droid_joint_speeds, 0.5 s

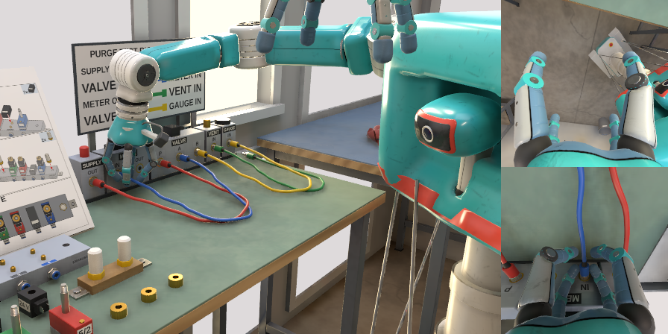R joints 67 67 -66 83 81 -82 43, 539 -415 46, 8 -10 -99, 97 -21 10, 27, tips 0 -21 123, 21 0 123, 0 19 123, -20 0 123. L joints 125 58 -83 98 -53 97 -22, 392 149 357, 0 0 -100, 0 -100 0, 126, tips 0 73 123, 73 0 123, 0 -73 123, -73 0 123. Torso joints 385. Base. Camera 624 591 392, -31 -90 -31, -95 31 3

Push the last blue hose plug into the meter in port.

[0.00, 0.00, 0.00, 0.01, 0.00, -0.01, 0.01, 0.70, 0.000, 0.001, -0.002, -0.003, 0.000, 0.000, 0.000, 0.012, 0.001, -0.008, 0.000, 0.001, 0.00, 0.00, 0.00, 0.00, 0.00, 0.00, 0.00, 0.00, 0.000, 0.000, 0.000, 0.000, 0.000, 0.000, 0.000, 0.000, 0.000, 0.000, 0.000, 0.000, 0.000, 0.000, 0.000, 0.000]
